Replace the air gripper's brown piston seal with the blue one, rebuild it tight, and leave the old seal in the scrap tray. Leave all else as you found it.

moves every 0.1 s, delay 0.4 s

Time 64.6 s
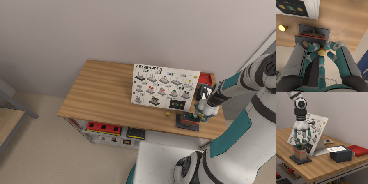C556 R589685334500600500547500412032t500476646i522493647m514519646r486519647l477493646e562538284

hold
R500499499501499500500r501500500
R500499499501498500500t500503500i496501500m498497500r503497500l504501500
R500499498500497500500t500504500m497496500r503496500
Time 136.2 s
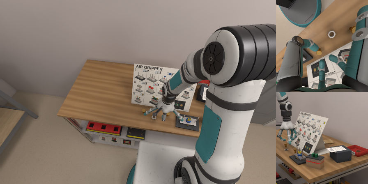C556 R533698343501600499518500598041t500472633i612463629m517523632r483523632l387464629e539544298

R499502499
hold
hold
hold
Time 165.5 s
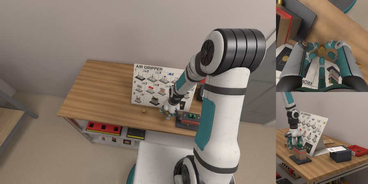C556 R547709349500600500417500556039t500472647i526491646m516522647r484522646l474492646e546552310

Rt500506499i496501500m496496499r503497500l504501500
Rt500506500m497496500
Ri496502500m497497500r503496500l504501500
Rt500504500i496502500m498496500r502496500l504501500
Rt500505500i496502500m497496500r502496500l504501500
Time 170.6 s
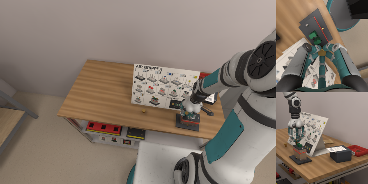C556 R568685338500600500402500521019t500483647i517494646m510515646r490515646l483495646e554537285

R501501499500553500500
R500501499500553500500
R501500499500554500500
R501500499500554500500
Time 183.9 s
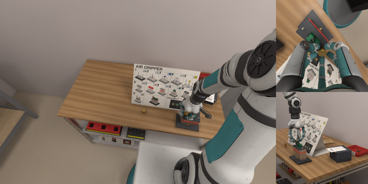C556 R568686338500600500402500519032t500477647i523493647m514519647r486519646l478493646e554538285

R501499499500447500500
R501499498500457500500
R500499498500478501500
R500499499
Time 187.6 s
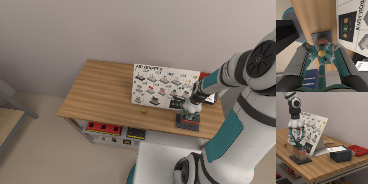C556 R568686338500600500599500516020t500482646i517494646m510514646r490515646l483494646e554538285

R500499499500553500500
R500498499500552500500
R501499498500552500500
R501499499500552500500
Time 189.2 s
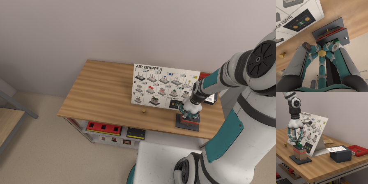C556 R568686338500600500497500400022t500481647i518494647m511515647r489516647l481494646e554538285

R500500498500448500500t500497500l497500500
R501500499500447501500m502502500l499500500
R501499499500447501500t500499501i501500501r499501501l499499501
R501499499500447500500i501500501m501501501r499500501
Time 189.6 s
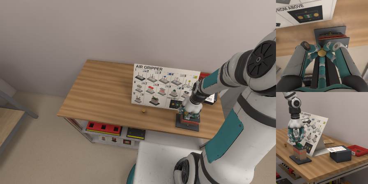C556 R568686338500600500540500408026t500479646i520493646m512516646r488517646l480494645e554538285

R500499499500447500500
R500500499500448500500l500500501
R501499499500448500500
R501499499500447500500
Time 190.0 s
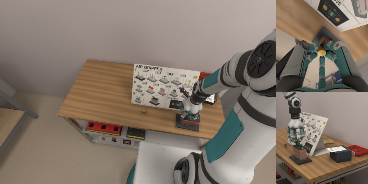C556 R568686338500600500593500463031t500477646i522493646m514518646r486520646l478493646e554538285

R501499499500447500500
R500500499500447500500t500499500
R500500499500447500500
R501499499500447500500
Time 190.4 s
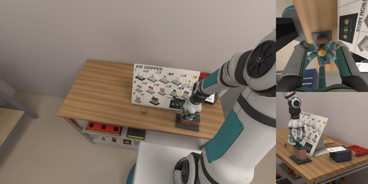C556 R568686338500600500588500548032t500477647i523493647m515519647r486519647l477493647e554538285

R501499499500447500500
R501499499500447500500
R500499499500447500500
R500499499500447500500
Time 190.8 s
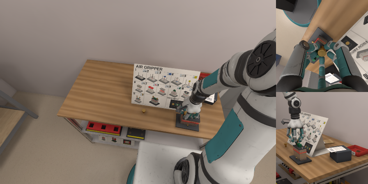C556 R568686338500600500537500593032t500476647i523493647m515519647r486519647l478493647e554538285

R500500499500447500500
R501500499500447500500
R501499499500448500500
R501499499500448500500
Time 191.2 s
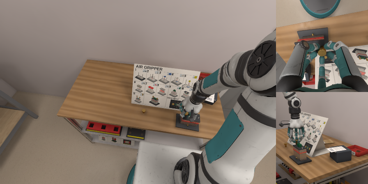C556 R568686338500600500460500592032t500476647i523493647m515519647r486519647l478493647e554538285

R500499499500447500500
R500499499500447500500
R501499499500447500500
R501500499500447500500
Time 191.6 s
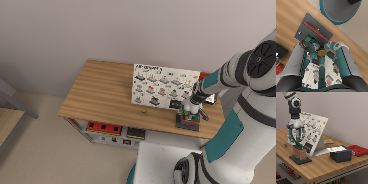C556 R568686338500600500404500528032t500476647i523493647m515519647r486519647l478493647e554538285

R501500499500447500500
R500499499500447500500
R500499498500457500500
R500499498500478500500
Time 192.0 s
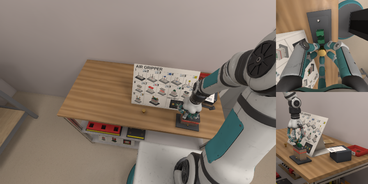C556 R568686338500600500408500461032t500476647i523493647m515519647r486519647l478493647e554538285

R501499499
hold
R501500499501500500500
hold
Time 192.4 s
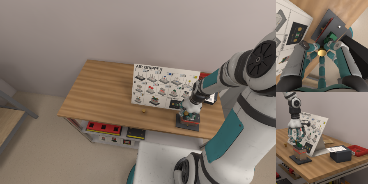C556 R568686338500600499453500412032t500476647i523493647m515519647r486519647l478493647e554538285

hold
R500499499500501500500t500503500i497501500m497497500r502497500l503501500
R500499499500502500500t500505500i495502500m496496500r503496500l505502500
R501499499500503501500t500505500m496496500r503496500l505502500
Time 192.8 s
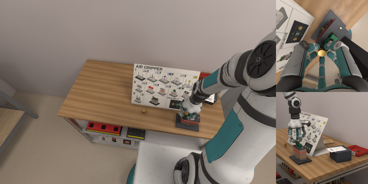C556 R568686338500600500454500411032t500476647i523493647m515519647r486519647l478493647e554538285

R501499499500505501500t500505500i495502500m496495500r503496500l505502500
R501499499500513500500t500505500i499500500m497495500r503496500l501500500
R500500499500524500500t500503498i495502497m497495497r503496497l506501497
R500500499500538500500t500508495i488504493m492489492r507489492l514503492
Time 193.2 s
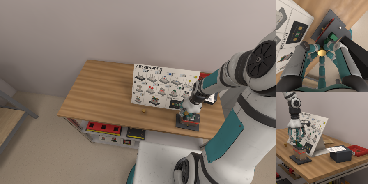C556 R568686338500600500453500412026t500479647i520494647m512517647r488517647l480494647e554538285

R501500499500548500500t500513492i481507488m488484487r511484488l520506488
R501499499500552500500t500514492i481507488m487484487r511484488l520506488
R501499499500553500500r510484489
R501499499500553500500t500513493m488485488
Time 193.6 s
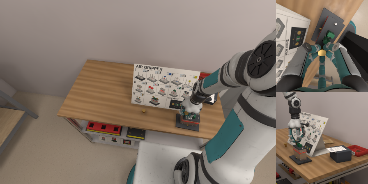C556 R568686338500600500431500428022t500481647i518494647m511514648r489515647l482494647e554538285

R501499499500553500500i482506489
R501499499500553500500
R501499499500553500500
R501499499500553500500
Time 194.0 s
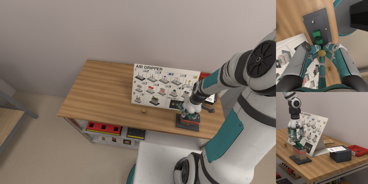C556 R568686338500600500400500496020t500482646i517495646m510514646r490515646l483495646e554538285

R501498499500553500500
R501498499500553500500
R501499498500553500500
R501499498500553500500
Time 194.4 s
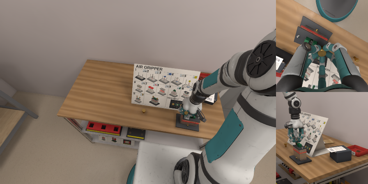C556 R568686338500600500427500568020t500482646i517495646m510514646r490515646l483495646e554538285

R501498498500553500500
R501498498500552500500
R501499498501552500500
R500499498501553500500
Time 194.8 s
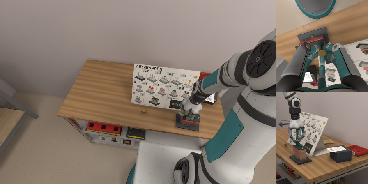C556 R568686338500600500496500600020t500482646i517495646m511514646r490515646l483495646e554538285

R500498499500553500500
R501499499500553501500
R501499499500553500500i482505489m487485488r509483489
R500498499500553500500
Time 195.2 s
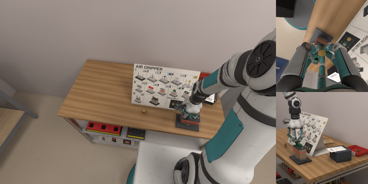C556 R568687338500600500567500574020t500482646i517495646m511514646r490515646l483495646e554538285

R500498499501553500500
R500499498501553500500
R500499499500553500500
R500498499500553500500
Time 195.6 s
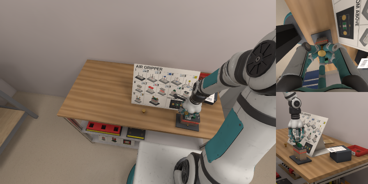C556 R568687338500600499600500505020t500482646i517495646m510514646r490515646l483495646e554538286

R500498499500553500500
R500499499500553500500
R500498499500553500500
R500498499500543499500
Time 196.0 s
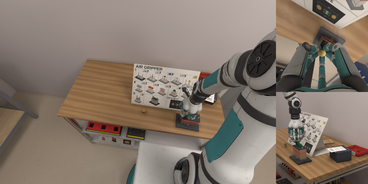C556 R568687338500600500567500426020t500482646i517495646m510514646r490515646l483495646e554538285

R500499499500523499500
hold
hold
R501498499500499500500t500510494i485504492m490488491r507487492l516505491
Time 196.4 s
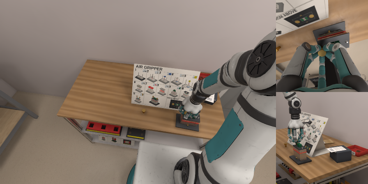C556 R568687338500600500506500400020t500482646i517495646m510514646r490515646l483495646e554538285

R501498499500498500500t500504498i494501497m496495497r503495497l506502497
R500498499500497500500t500499500i501500500m501500500r500501500l500501500
R500499499500495500500l499500500
R501499499500486500500t500499500m500500499r500501500
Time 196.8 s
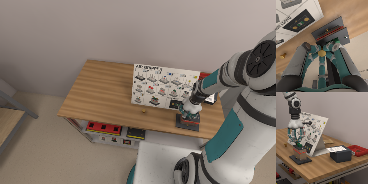C556 R568687338500600500494500400020t500482646i517495646m510514646r490515646l483494646e554538285

R501499499500475500500i500499499m500500499r500500499l499500499
R500499499500463500500t500498499i502499499m501502499r499502499l498500499
R500499499500453501500t500497500i503498500m502502500r498502500l497500500
R501499499500448501500i502499500m502502500r498502500
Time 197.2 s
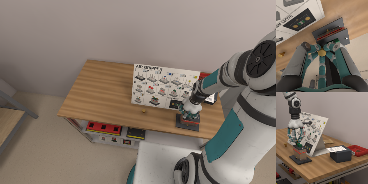C556 R568686338500600500505500400024t500480646i519495646m511516647r489516646l481494647e554538285

R501500499500447500500m502502500l498499500
R501500499500447500500i501500500
R500499498500447500500t500499500m501501500
R500499498500447500500
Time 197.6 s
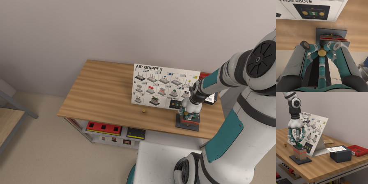C556 R568686338500600500556500417028t500478646i521493646m512518646r488518646l479494646e554538285

R501499499500447500500
R501500499500447501500
R501500499500447501500r499501500
R500499499500448500500
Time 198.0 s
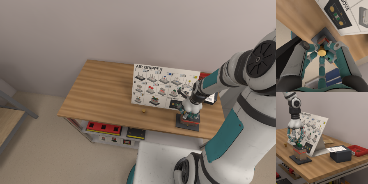C556 R568686338500600500598500482031t500477646i522493646m514519646r487519646l478493646e554538285

R500499499500448500500i501500501r500501501
R500499499500447500500r500500501
R501499499500447500500
R501499499500447500500
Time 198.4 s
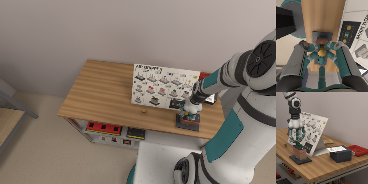C556 R568687338500600500582500557031t500476646i522493646m514519646r486519646l478493646e554538285

R501500499500447500500
R501500499500447500500
R500499499500447500500
R500499499500447500500
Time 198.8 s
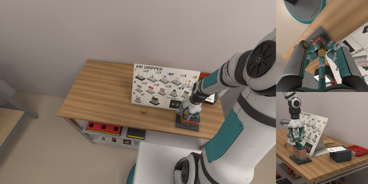C556 R568686338500600500518500598032t500476646i523493647m514519646r486519647l478493646e554538285

R500499499500447500500
R501499499500447500500
R501499499500447500500
R501499499500448500500
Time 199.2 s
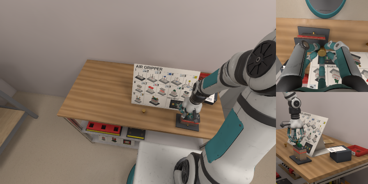C556 R568686338500600500443500582032t500476646i523493647m514519646r486519647l478493646e554538285

R500500499500448500500
R500500499500447500500
R501499499500447500500
R501499499500447500500
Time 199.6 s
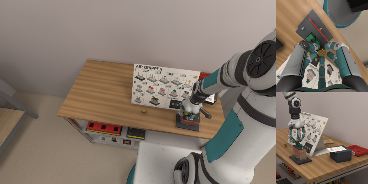C556 R568686338500600500402500518032t500476646i523493647m514519646r486519647l478493646e554538285

R501499499500447500500
R500499499500457500500
R500499499500478500500
hold
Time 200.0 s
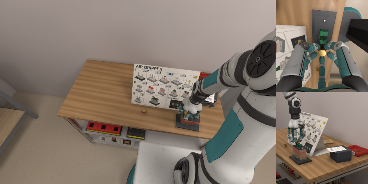C556 R568686338500600500423500436032t500476646i523493647m514519646r486519647l478493646e554538285

R501500498500499501500
hold
hold
Ri500499500
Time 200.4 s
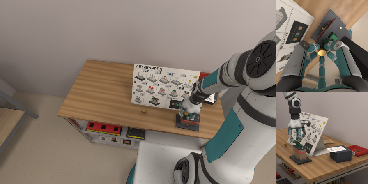C556 R568686338500600500454500411032t500476646i523493647m514519646r486519647l478493646e554538285

R500499499500501500500t500502501i496501500m499498501r502497500l502501501
R500499499500502500500t500504501i495501500m498497501r503495500l504501501
R501499499501503500500t500505500i495502500m497496500r503495500l504501500
R501499499501503500500t500506500i494502500m496495500r504495500l506502500
R501499499500507500500t500506499i494502499m496495499r501499499l506502499
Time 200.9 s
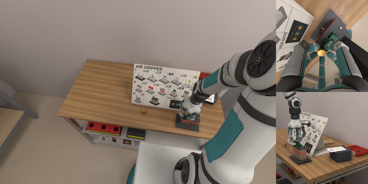C556 R568686338500600500454499411032t500476646i523493647m514519646r486519647l478493646e554538285

R500500499500517500500t500501499i499500499m496495499l501500499
R500500499500530500500t500506496i492503495m495494495r506492495l508502495
R500500499500542500500t500511494i484505491m491488491r510485491l515504491
R501500499500550500500t500516491i479507487m488484487r513481487l521506487
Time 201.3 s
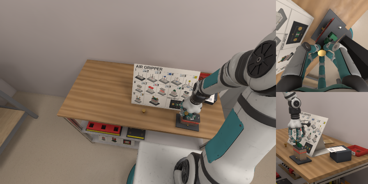C556 R568686338500600500451500413023t500480647i519494647m512516647r488516648l481494647e554538285

R501499499500553500500t500515492r512482488l520506488
R501499499500554500500
R501499499500553500500i480506488l519506489
R501499499500553500500r511482488
